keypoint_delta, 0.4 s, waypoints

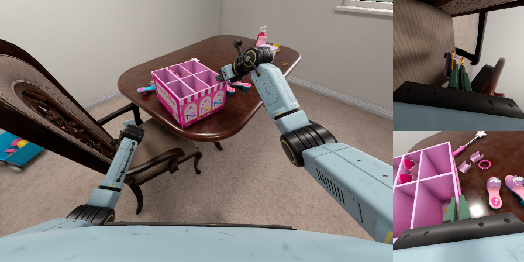R 107 309 586, -44 64 63, 82 -1 57, 7. L -346 539 460, -44 62 65, -24 -78 58, 3. Camera 1218, 0 77 64, 100 0 0

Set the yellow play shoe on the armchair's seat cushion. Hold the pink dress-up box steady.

R500501500504500502496500497 L500524500499496503501503498
